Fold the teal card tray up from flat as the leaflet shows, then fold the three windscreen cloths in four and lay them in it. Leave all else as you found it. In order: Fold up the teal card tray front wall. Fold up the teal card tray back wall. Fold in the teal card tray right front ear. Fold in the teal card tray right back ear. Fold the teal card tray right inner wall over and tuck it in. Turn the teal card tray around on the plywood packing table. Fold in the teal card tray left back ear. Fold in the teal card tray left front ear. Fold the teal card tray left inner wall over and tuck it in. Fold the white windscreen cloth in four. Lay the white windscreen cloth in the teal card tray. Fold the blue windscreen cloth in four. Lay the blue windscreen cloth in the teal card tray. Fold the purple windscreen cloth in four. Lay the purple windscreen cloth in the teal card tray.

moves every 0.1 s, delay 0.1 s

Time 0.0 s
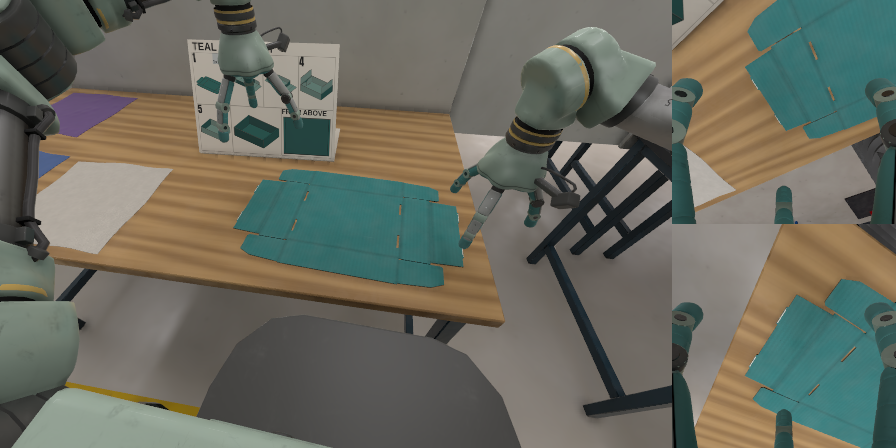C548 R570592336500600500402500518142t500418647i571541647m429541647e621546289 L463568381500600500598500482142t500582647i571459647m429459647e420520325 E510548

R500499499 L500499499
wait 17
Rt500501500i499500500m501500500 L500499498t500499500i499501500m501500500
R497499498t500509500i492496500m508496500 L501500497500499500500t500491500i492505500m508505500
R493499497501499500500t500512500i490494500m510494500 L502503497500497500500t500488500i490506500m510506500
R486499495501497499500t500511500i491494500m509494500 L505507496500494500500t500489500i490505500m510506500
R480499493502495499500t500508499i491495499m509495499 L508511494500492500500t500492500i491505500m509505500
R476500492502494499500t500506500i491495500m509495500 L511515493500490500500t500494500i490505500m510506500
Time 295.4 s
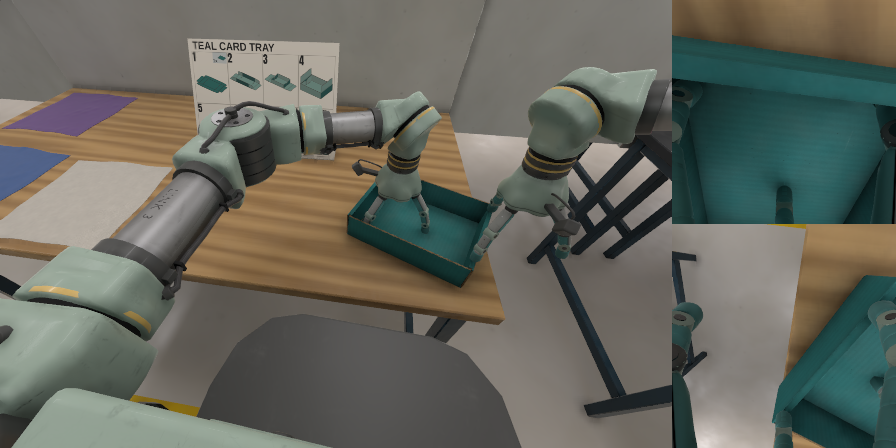C548 R579598329511599494416513553142t500421647i573541645m428541645e614517281 L530615357500600500491500600142t500582647i571459646m429459647e463554336 E510548

R500495499t500510500i484493502m515493502 Lm504502502
R500488499t500506500i483492503m516492503
R500482499t500505500i484491503m515492502
R499476499i487492501m512493501
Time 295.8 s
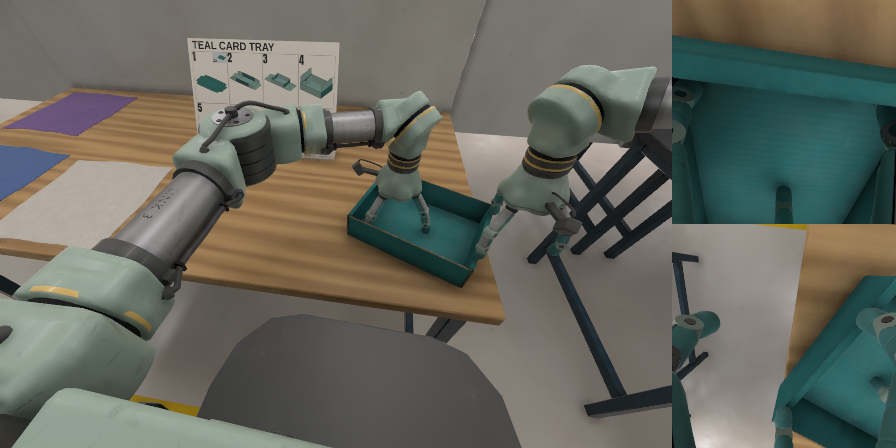C548 R586593330512599493415514551118t500434647i558534646m442534646e620511283 L536611358500600500489500599142t500582647i571459646m429459647e469549335 E510548

R498474498500496500500t500503500i489494500m510494500 Li495505503
R499473497501491502500t500504500i490494500m510494500
R500474493501485504500t500507500i490494500m510494500
R501474488502481506500t500509500i490494500m510494500
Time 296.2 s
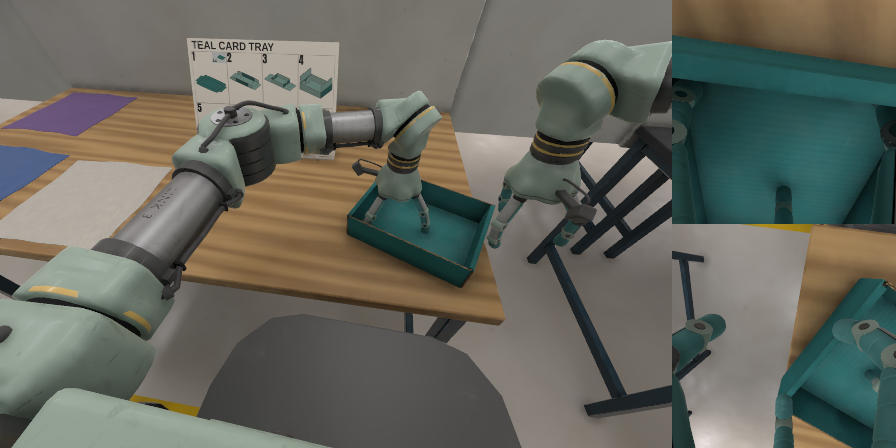C548 R586586330512599493413514547095t500438647i545526647m454526647e620507280 L535611357500600500489500599142t500582647i571459647m429459647e469549334 E510548

R502474482502479507500t500510500i490494500m510494500
R503474478502478507500t500510500i490494500m510494500
R503475474502478507500t500509500i491495500m510495500
R503476473502479507500t500511500i496497500m505498500 Li495505502
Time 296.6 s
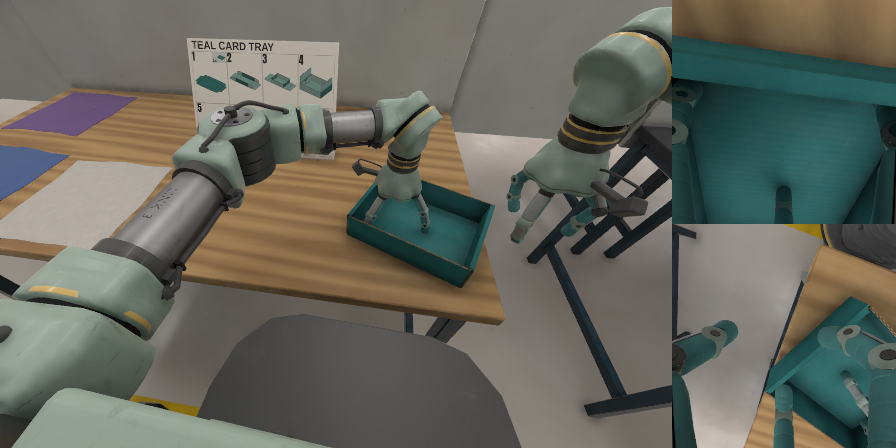C548 R586578325506600498404507528069t500450647i533519647m466519647e626505271 L535611357500600500489500599142t500582647i571459647m429459647e468549334 E510548

R503480476502483505500t500512500i497498500m504498500
R502485481501487504500t500512500
R501491488t500506498i490494497m510494497
R500496494500496501500t500503500i499500500m501499500
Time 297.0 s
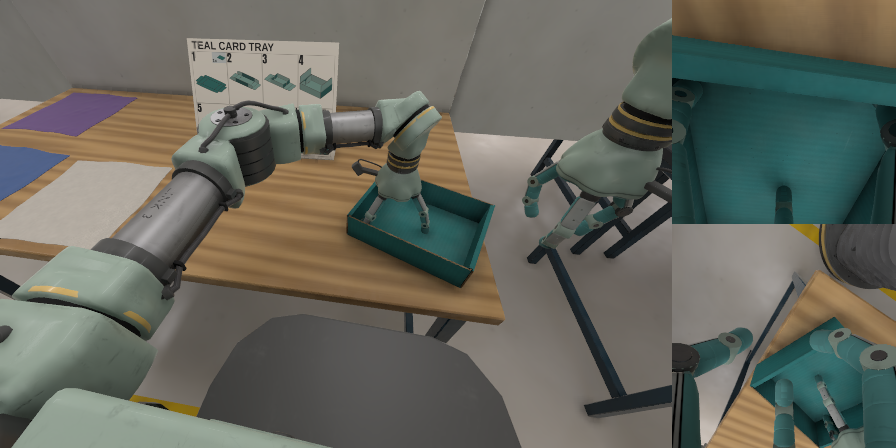C548 R587572318501600500401501511053t500464647i529516647m471517647e630505263 L535611358500600500489500599142t500582647i571459646m429459647e468549335 E510548

R499498498t500502500
Lm503503501
hold
hold
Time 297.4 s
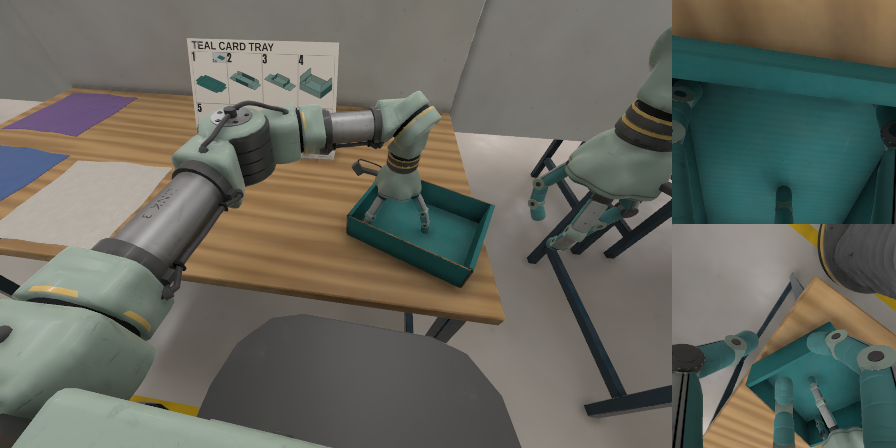C548 R588572317500600500400500508049t500467647i528516647m472516647e631505262 L535611358500600500489500599142t500582647i571459646m429459646e468549335 E510548

L493509500
L488509500
L480509500500497500500
L471509501500496499500m504502502
L464509501500495499500
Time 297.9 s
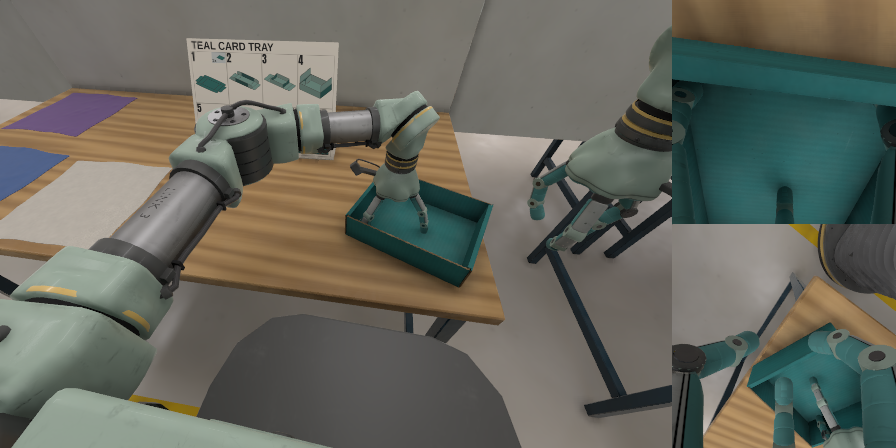C548 R587572317500600500400500508049t500467647i528516647m472516647e630505262 L533611357500600500488500599142t500582647i570459647m428460646e465549335 E510548

L460509501500495499500i496506503
L458509501500495499500m506501503
L458508500500495499500t500496502
L457509500500495499500i497507502
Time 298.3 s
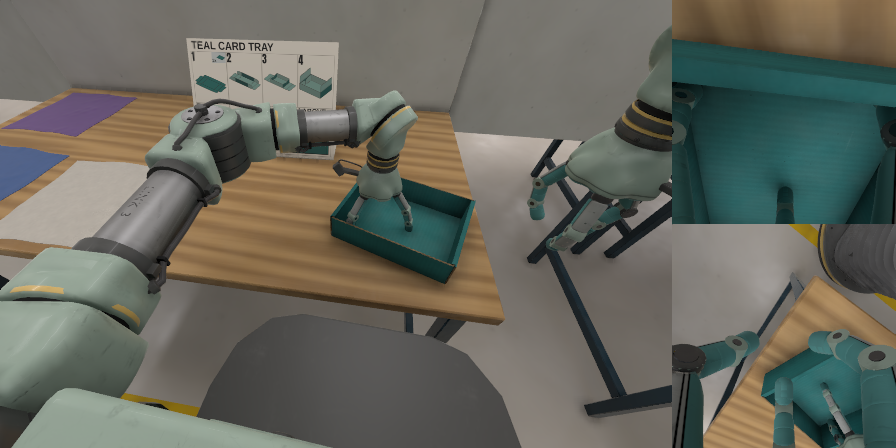C548 R587572317500600500400500508049t500467647i528516647m472516647e630505262 L523611358500600500484500599142t500582647i570458647m428460647e454549336 E510548

L457509500500495499500
L457509500500495500500t500497501m506500502
L457509500500495500500m507500502
L457509500500495500500
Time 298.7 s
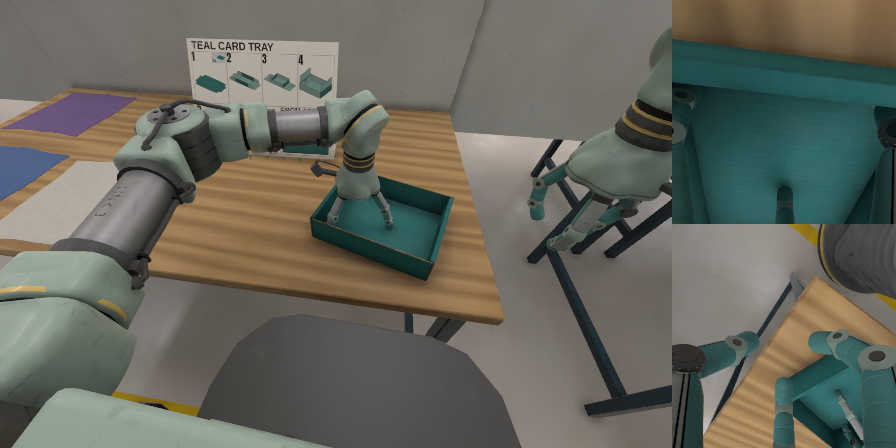C548 R587572317500600500400500508049t500467647i528516647m472516647e630505262 L511611358500600500479500598142t500581647i571458647m428460647e443549336 E510548

L457509500500495500500t500498501i497508503
L457509500500495500500
L457509500499495500500t500499500m506501501
L456509500500495500500m506501501
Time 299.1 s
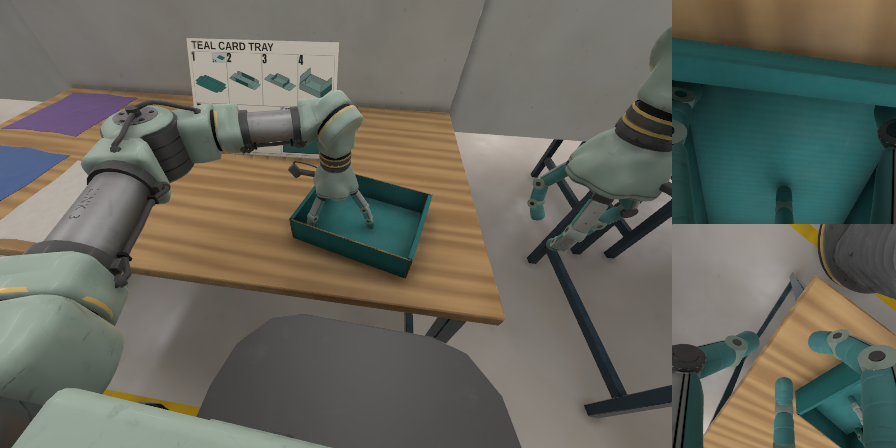C548 R587572317500600500400500508049t500467647i528516647m472516647e631505262 L500611358500600501475500597142t500581647i571459647m429459647e432549334 E510548

L456509500500495500500
L457509500500495500500i496507502
L457509500500495499500
L457509500500495499500
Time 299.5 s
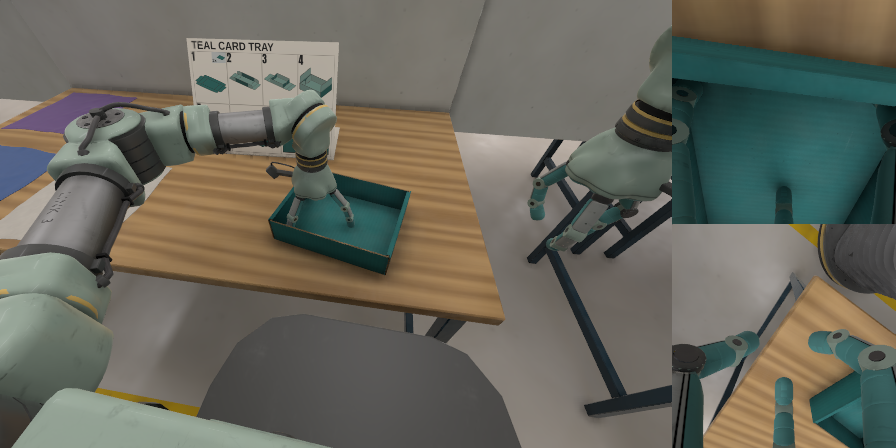C548 R587572317500600500400500508049t500467647i528516647m472516647e631505262 L489611358500600500470500595142t500582647i572459647m429459646e422549331 E510548

L457509500500495499500
L457509500500495500500i495506502m505501502
L457509500500495500500
L457509499500494500500m505501503
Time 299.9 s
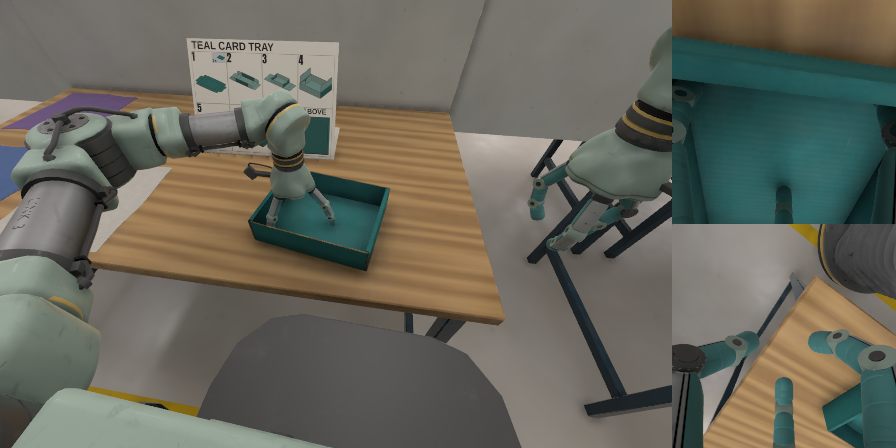C548 R588572317500600500400500508049t500467647i528516647m472516647e631505262 L478611358500600500466500594142t500582646i571459646m429459646e413549327 E510548

L456509499500494500500
L456509499500494500500
L456509499500495500500i496507503
L457509499500495500500
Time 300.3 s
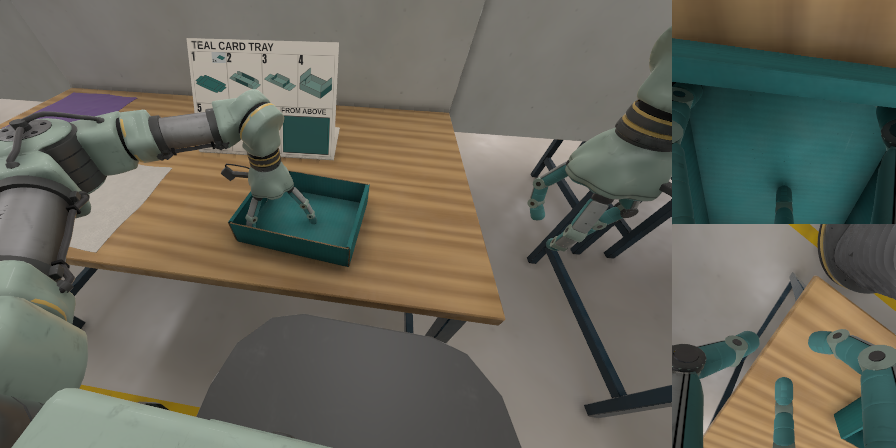C548 R588572317500600500400500508049t500467647i528516647m472516647e631505262 L467611359500600500461500592142t500582647i571459646m429459647e404549323 E510548

L457509500500495500500t500498501
L457510500500495500500
L456510500500495500500
L456510499500495500500m505501501
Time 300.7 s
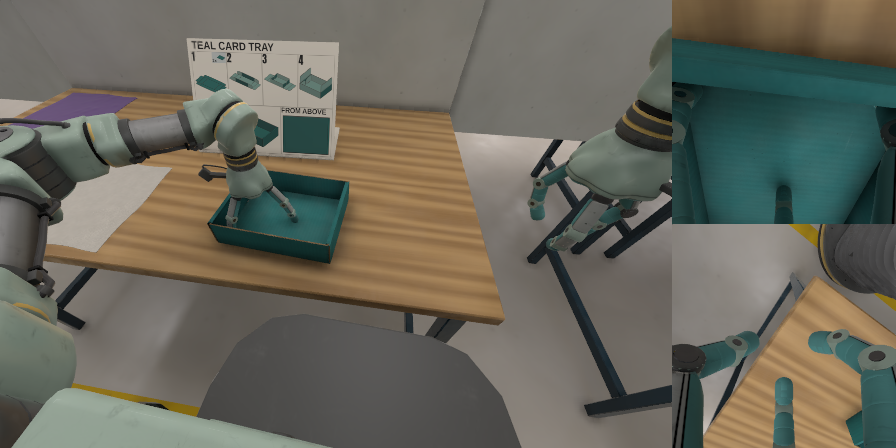C548 R588572317500600500400500508049t500467647i528516647m472516647e631505262 L455611359500600500457500590142t500581647i571459646m429459647e396549317 E510548

L456510499500495500500
L456510499500495500500
L456510500500495500500
L456510500i496508503
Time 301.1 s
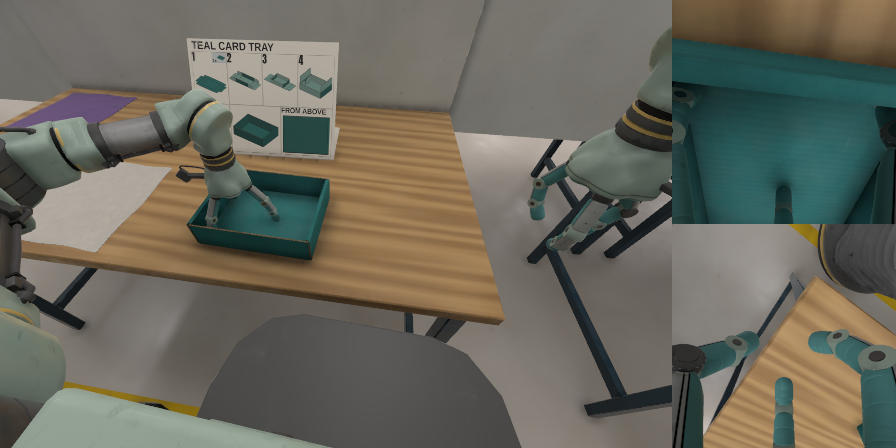C548 R588572317500600500400500508049t500467647i528516647m472516647e631505262 L444611359500600501453500588142t500581647i571459646m429459646e390549312 E510548

L456510500500496499500
L456510500
L456510500500497499500
L457510500500497500500
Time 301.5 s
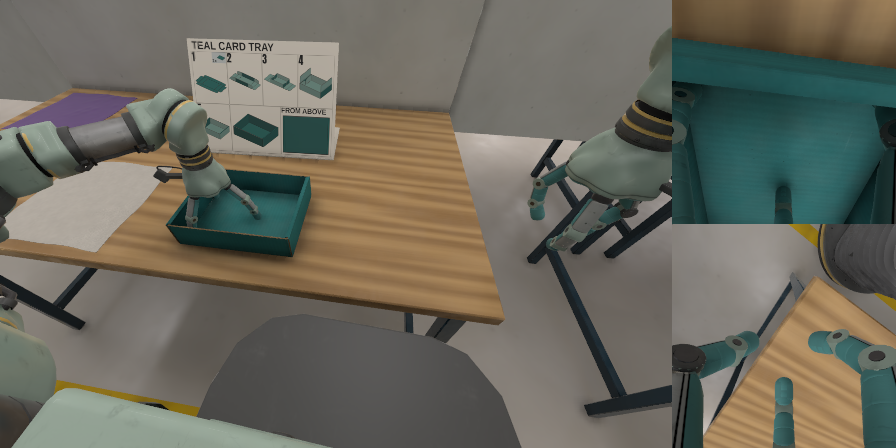C548 R588572317500600500400500508049t500467647i528516647m472516647e631505262 L433611359500600500450500586142t500581647i571459647m430459646e384549307 E510548

L459510500i495508503m504502502
L465510500500497499500t500499500
L472510500
hold
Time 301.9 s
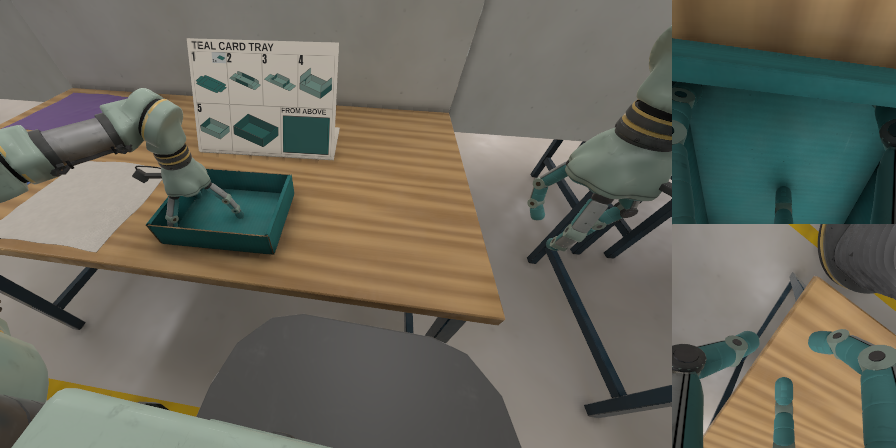C548 R588572317500600500400500508049t500467647i528516647m472516647e631505262 L423611360500600500448500585142t500581647i571458647m429459646e381549302 E510548

L488510499
Lt500499501i495509503m504502502
L494510498500500500500t500498501
hold
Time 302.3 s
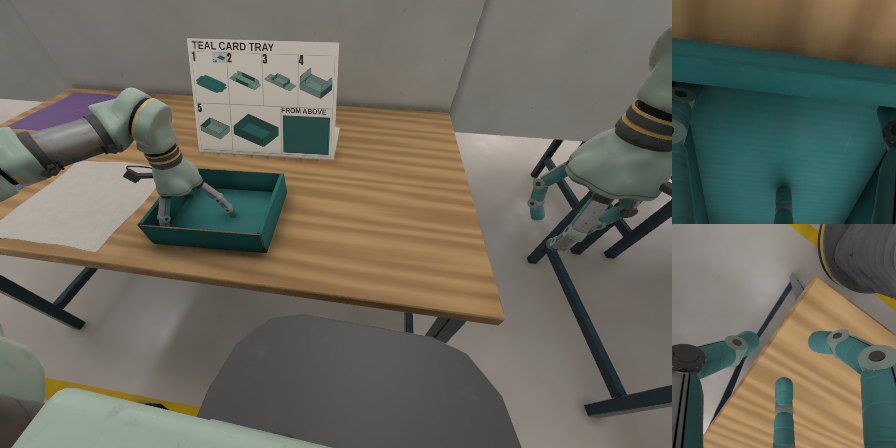C548 R588572317500600500400500508049t500467647i528516647m472516647e631505263 L420611360500600500447500585142t500582646i571459647m429459647e380548302 E510548

hold
hold
Lt500497501
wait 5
Lt500496502i495508503
hold
hold
L496509499
L497507499
L498501499
L499494499t500497501
L501481499
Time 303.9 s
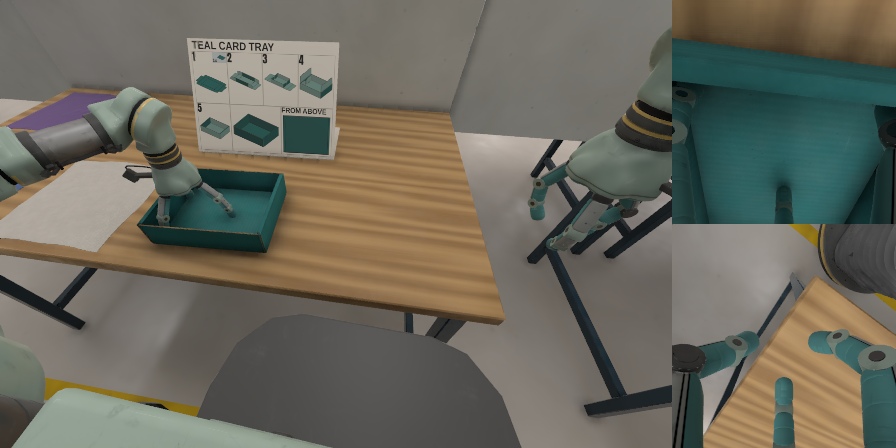C548 R588572317500600500400500508049t500467647i528516647m472516647e631505262 L420610360500600500447500585142t500581647i570461647m429459647e380548302 E510548

L503467499
L505452498t500501500i499500500m500500499
L505444498t500503499i503494498m497499499
L505446499500503500500i504493498
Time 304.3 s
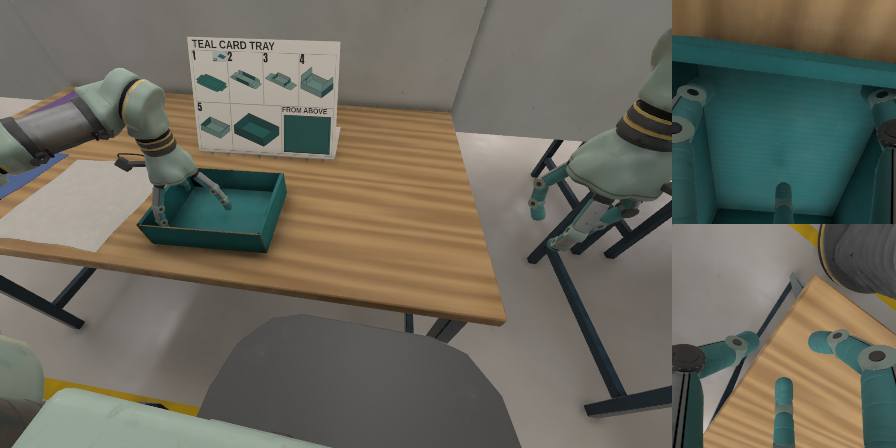C548 R584575314501600500400501510049t500467647i528516647m472516647e627509259 L418603359500600500448500585141t500580648i567465649m432460648e377547302 E510548

L504452500500508500500i504494498m497499499
L503460501500515500500
L502465502500520500500i501499499
L502469503500524500500
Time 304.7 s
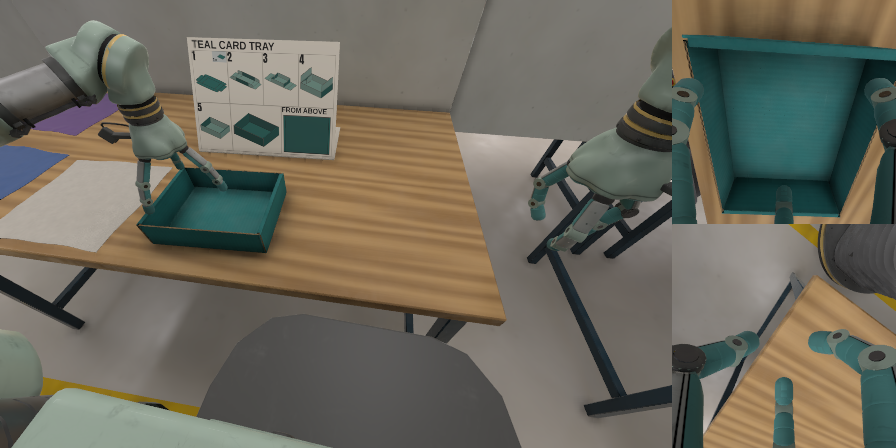C548 R584575315501600500400501510049t500467647i528516647m472516647e627509259 L419590360500600500458500591142t500582647i571459647m429459647e378541303 E510548

L502471503500526500500
L502473504500527500500
L502476505500527500500
L502478506500527500500
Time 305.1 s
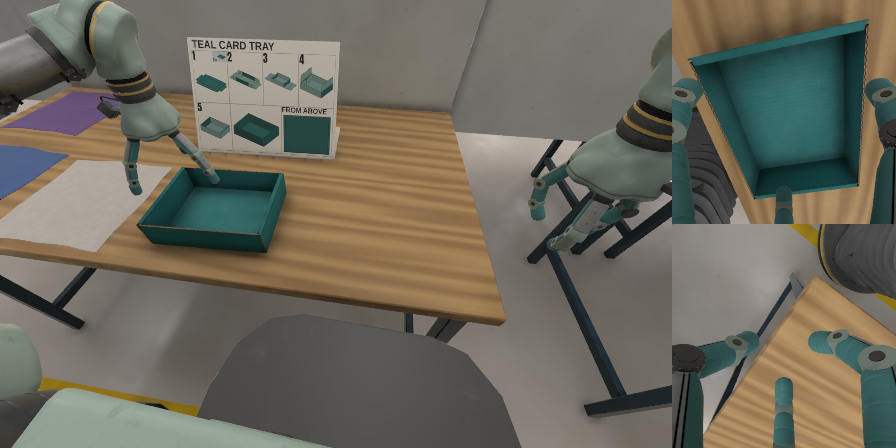C548 R584575315501600500400501510049t500467647i528516647m472516647e627509259 L420582361501600500484500599142t500582647i571459647m429459647e380536304 E510548

L502481506500527500500
L502485507500527500500
L502488507501526500500
L501492506501522500500
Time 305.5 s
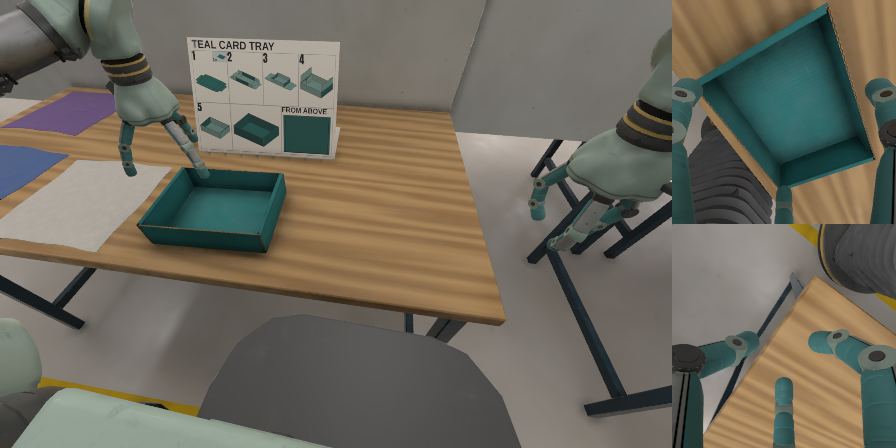C548 R584576315501600500400501510049t500467647i528516647m472516647e627509259 L420578364501600500512500599142t500582647i571459647m429459647e383532305 E510548

L501494505501516500500
L501497503500510500500
hold
hold
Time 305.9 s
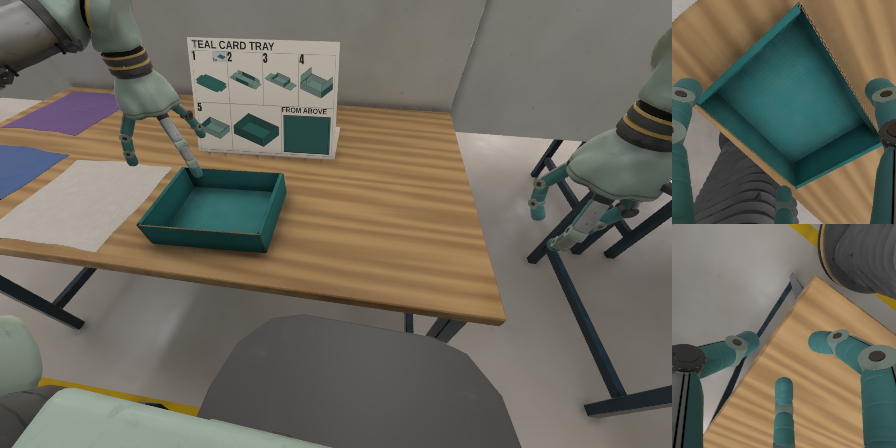C548 R584576315501600500400501510049t500467647i528516647m472516647e627509259 L420577365501600500526500596142t500582647i571459647m429459647e384531306 E510548

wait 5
L502498498
hold
hold
hold
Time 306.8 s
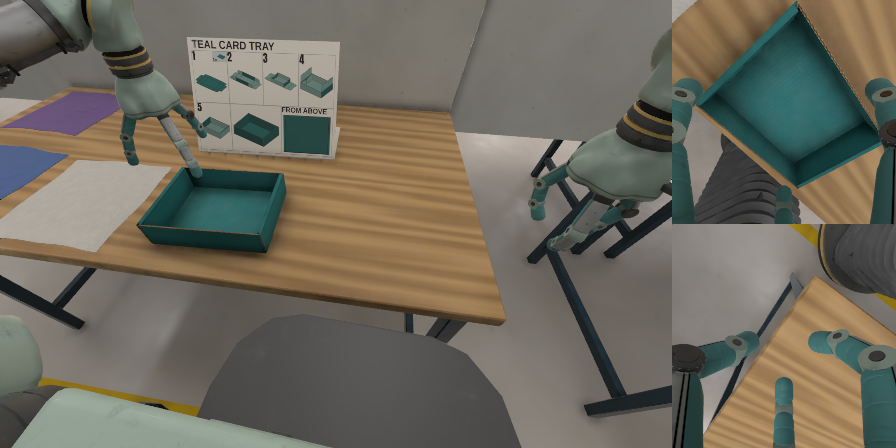C548 R584576315501600500400501510049t500467647i528516647m472516647e627509259 L421577365501600500527500596142t500582647i571459647m429459647e384531306 E510548

hold
L500499499
E514499
E541498
E577496
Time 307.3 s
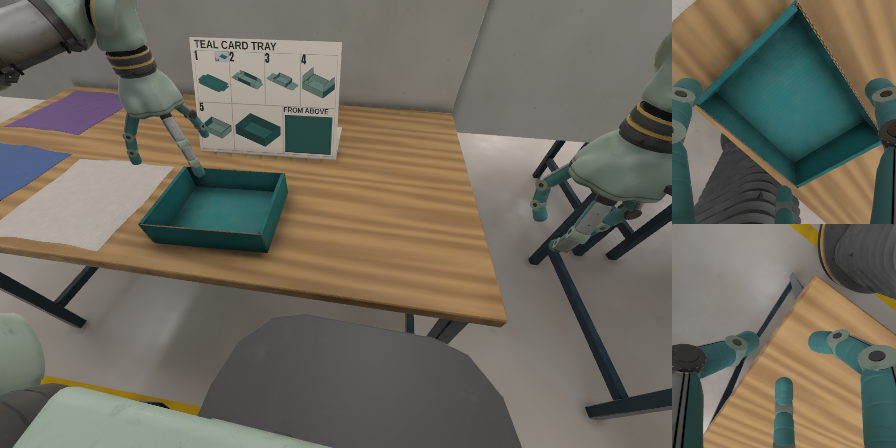C548 R585576314501600500401501510049t500467647i528516647m472516647e627509258 L422577366501600500527500596142t500582647i571459647m429459647e384531307 E513548

E609494
E627492
E628492
E610493
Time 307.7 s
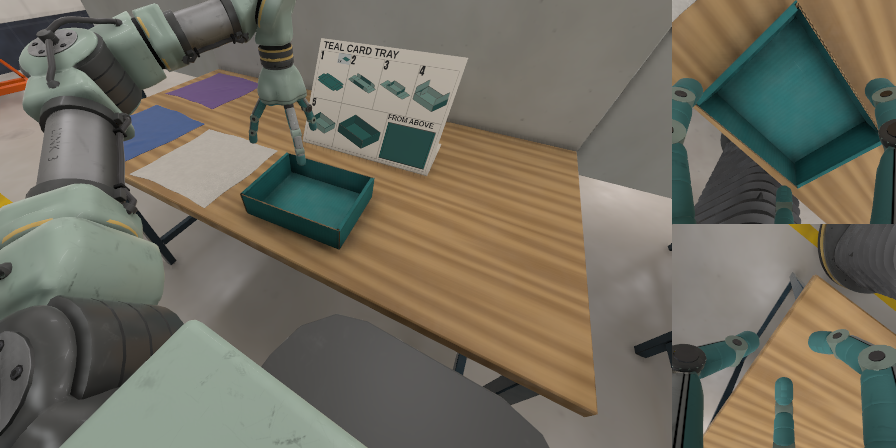C548 R606577279501600500411501545049t500467647i528516647m472516647e626510211 L472578385501600500560500580142t500582647i571459647m429459647e417532343 E539547

E577496
hold
hold
hold
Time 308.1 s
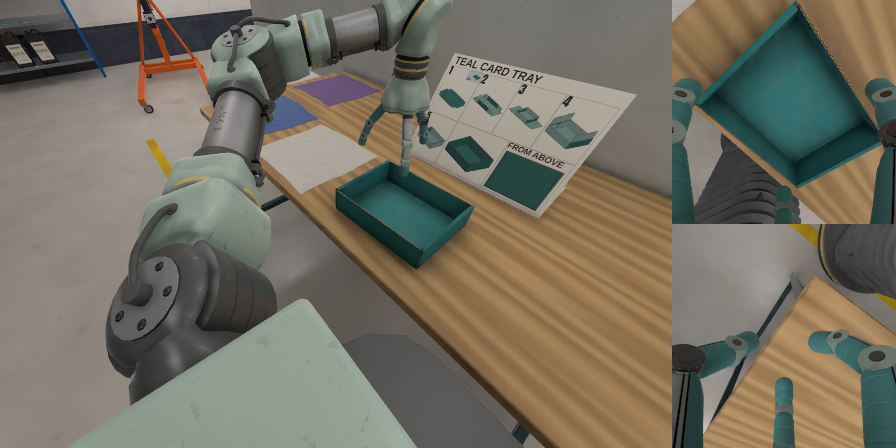C546 R612577233501600500434501575049t500467647i528516647m472516647e606510163 L528578382500600499586500552142t500582647i571459647m429459647e461532364 E554546

hold
hold
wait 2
B500502500
B500507500
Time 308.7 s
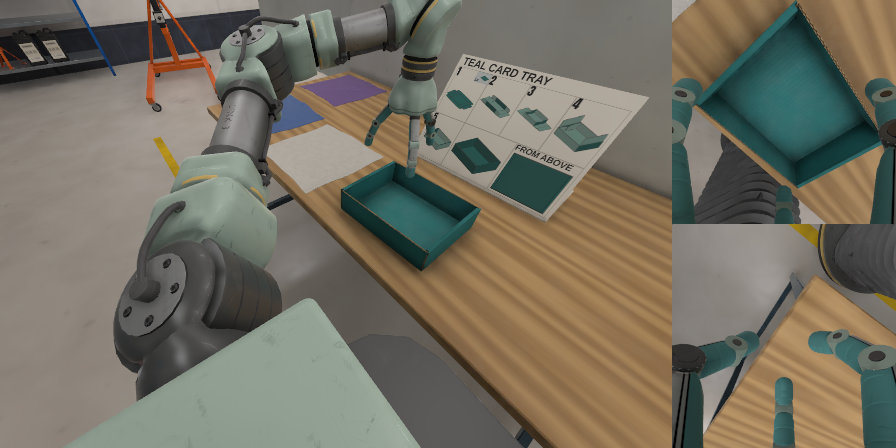C546 R612577230501600500436500577049t500467647i528516647m472516647e604510161 L532578381500600500587500550142t500582647i571459647m429459647e464532365 E554546

B500515500
B500523500
B500531499
B500537499
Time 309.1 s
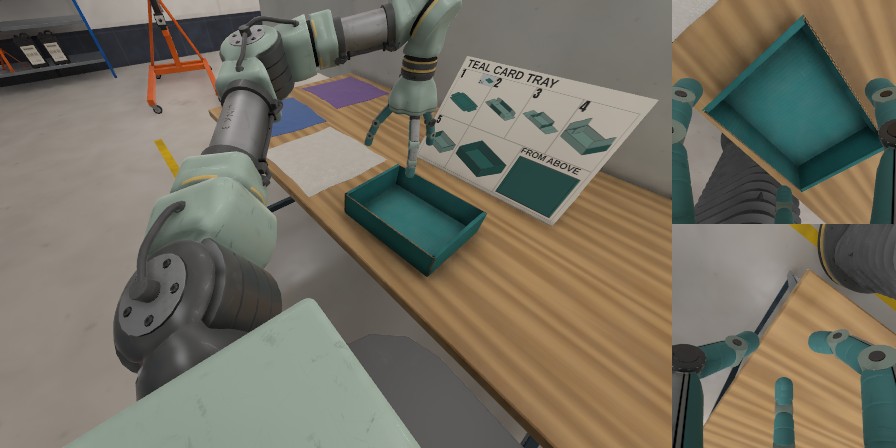C546 R614576235500600500436500577049t500467647i528516647m472516647e605509166 L534576386500600500587500550142t500582647i571459647m429459647e465531370 E554546

B500544499
B500550500
B500556500
B500560500
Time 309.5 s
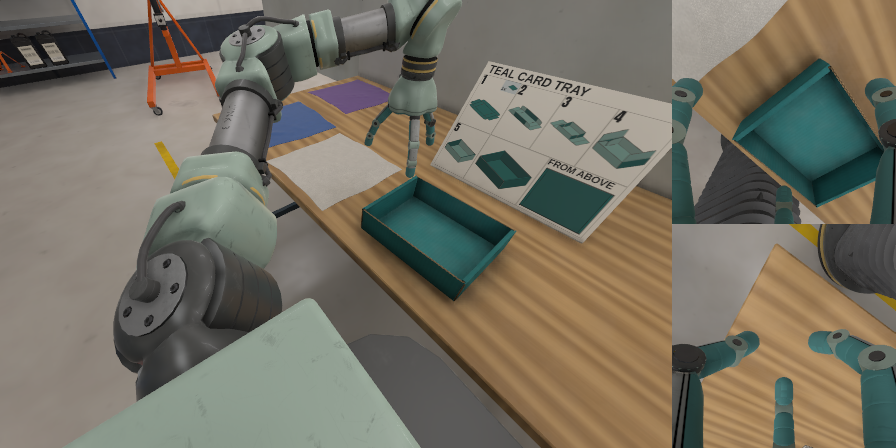C546 R616577237500600500434500576049t500467647i528516647m472516647e609510168 L533577386500600500586500552142t500582647i571459647m429459647e465532369 E554546

B500565499
B500569499
B500572499
B500574499
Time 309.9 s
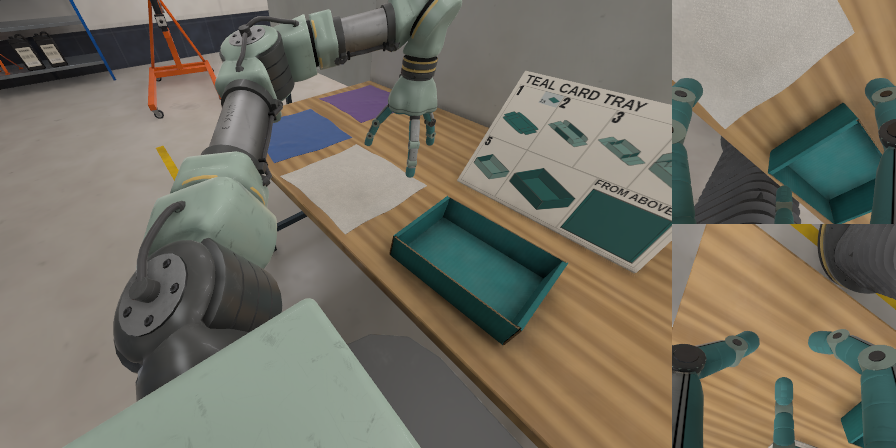C546 R611576239500600500435500576049t500467647i528516647m472516647e603509169 L529577389500600500586500551142t500582647i571459647m429459647e461532372 E554546

B500576499
B500578499
B500578499
B500577499
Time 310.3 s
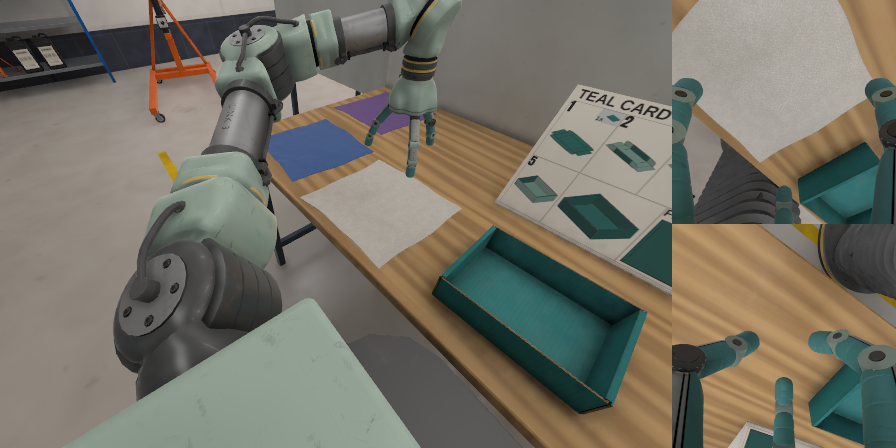C546 R613575237501600500435500576049t500467647i528516647m472516647e605508168 L531576388500600500586500550142t500582647i571459647m429459647e464531371 E554546

B500576499
B500574500
B500571499
B500567499
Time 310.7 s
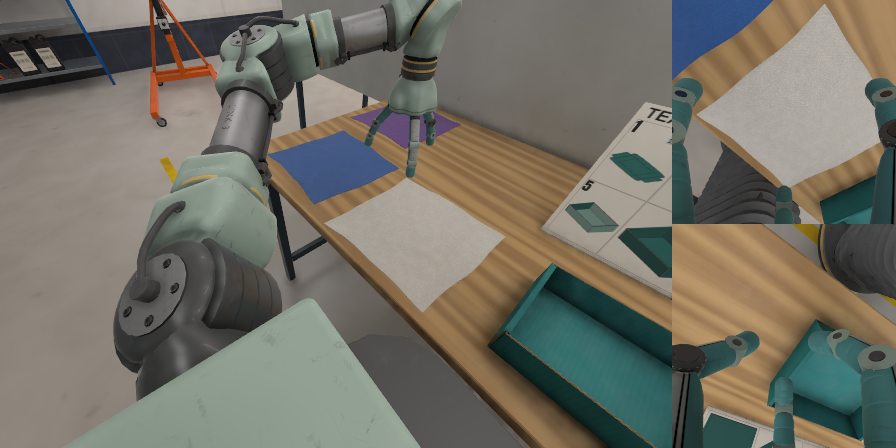C546 R612575241501600500435501576049t500467647i528516647m472516647e605509171 L530577390501600499586500551142t500582647i571459647m429459647e462531373 E554546

B500563499
B500559500
B500553500
B500547499
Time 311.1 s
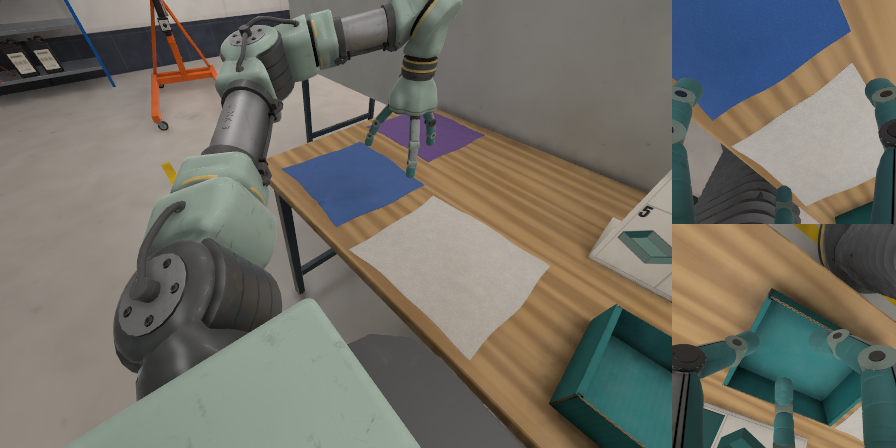C546 R616575238501600500435501576049t500467647i528516647m472516647e609509168 L534577387501600499586500551142t500582647i571459647m429459647e466531370 E554546

B500541499
B500535500
B500527500
B500520500
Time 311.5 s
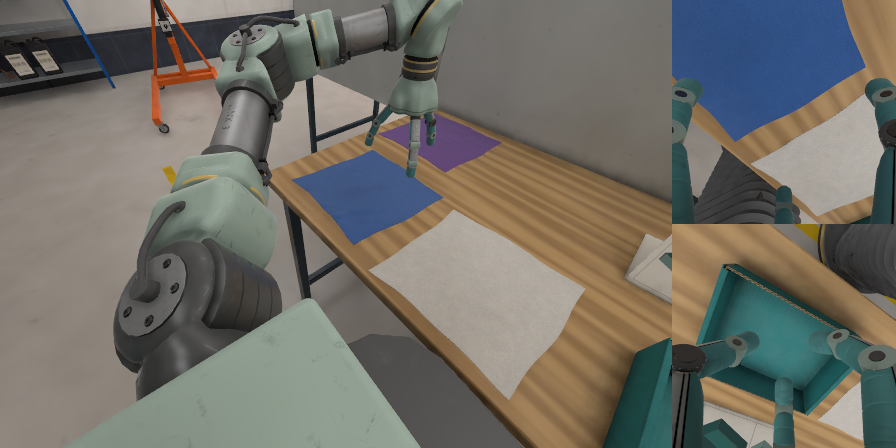C545 R615580234501600500435501576049t500467647i528516647m472516647e608513164 L532581384501600499586500551142t500582647i571459647m429459647e465535366 E554546

B500512499
hold
hold
B500500500
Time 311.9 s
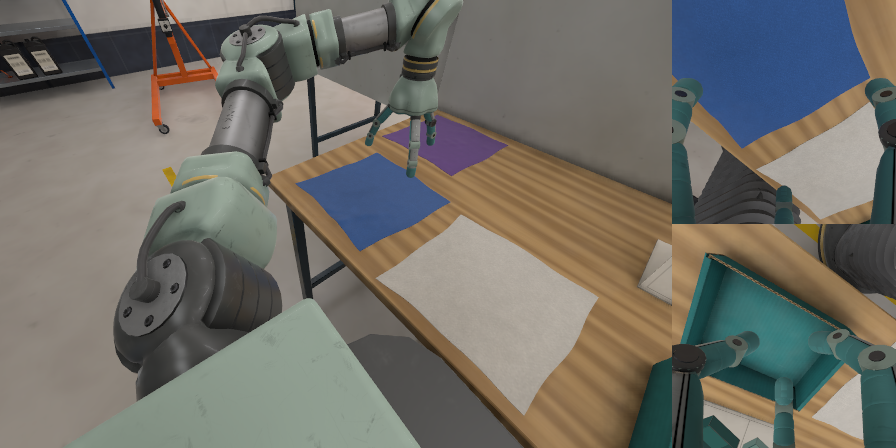C546 R623578232501600500434501575049t500467647i528516647m472516647e616511161 L539579381501600499586500552142t500582647i571459647m429459647e472533363 E555546

E490500
E465502
E431504
E396507
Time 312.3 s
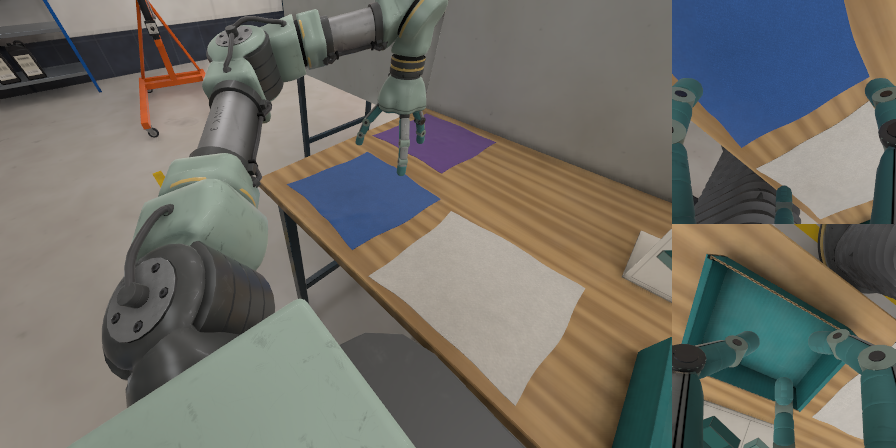C546 R619576239501600500432501573049t500467647i528516647m472516647e615509169 L531577385501600499584500554142t500582647i571459647m429459647e464531365 E549546

E373508
E367509
E379508
E409506
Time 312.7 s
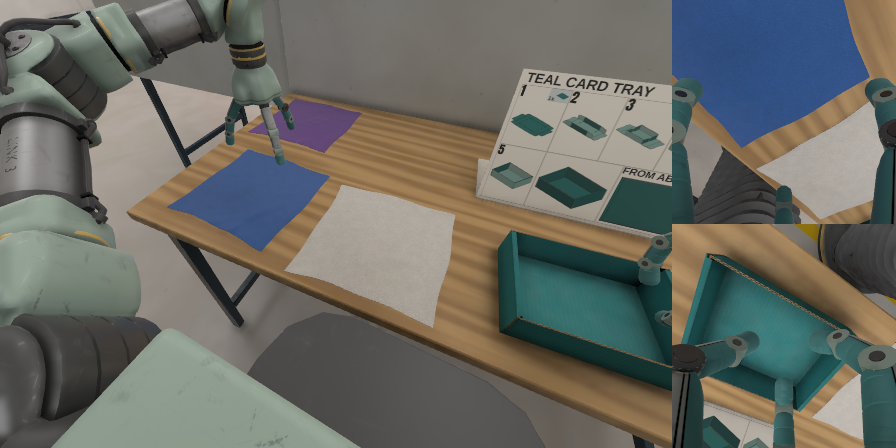C547 R604573288501600500408501538049t500467647i528516647m472516647e629506223 L463574385501600500554500584142t500582647i571459647m429459647e411528339 E520548

E445503
hold
hold
hold
